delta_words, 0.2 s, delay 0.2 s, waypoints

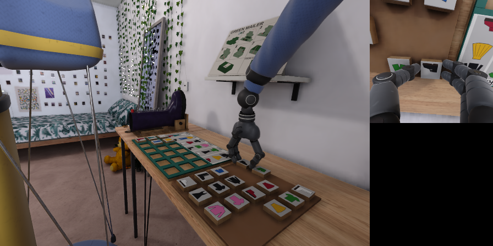R 261 311 656, 8 99 6, -59 0 81, 51, tips 0 -38 176, 15 36 178, -15 36 178. Camera 1083, 1 23 97, 100 -4 0

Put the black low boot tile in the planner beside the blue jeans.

R right 0 tipaway 0 close 20t500513498i500490498m500490498
